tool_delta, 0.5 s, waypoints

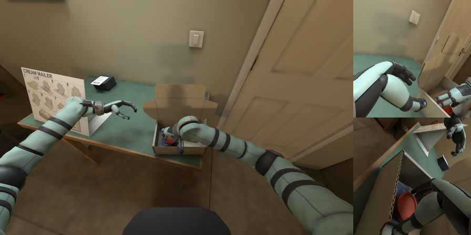R -27 516 318, 9 98 15, -86 0 51, 74, tips 13 -4 105, 18 83 105, 3 83 105. L -212 396 381, 84 42 -35, -38 0 -92, 41, tips 12 -12 104, 18 -67 105, 3 -66 105. Base. Head 0 40. Camera 555, 0 74 67, 100 0 0

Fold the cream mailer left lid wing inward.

R498500479500500500501t500500500i500500500m500500500 L500500500500500500501t500500500m500500500 B500500500
